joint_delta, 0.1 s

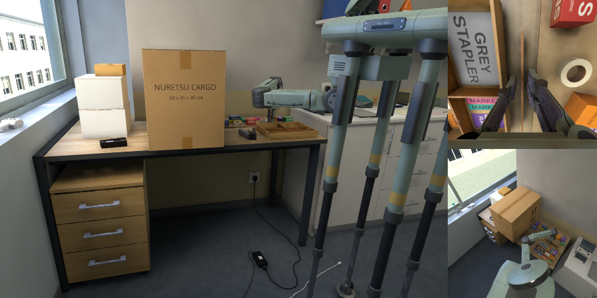R joints -28 85 83 86 -84 -97 50, 784 -142 782, 0 0 -100, 96 -29 0, 20. Torso joints 601. Base. Camera -506 1015 1194, 80 -50 -33, -52 -85 2

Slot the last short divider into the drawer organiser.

R499496505501504506500480 B500500500
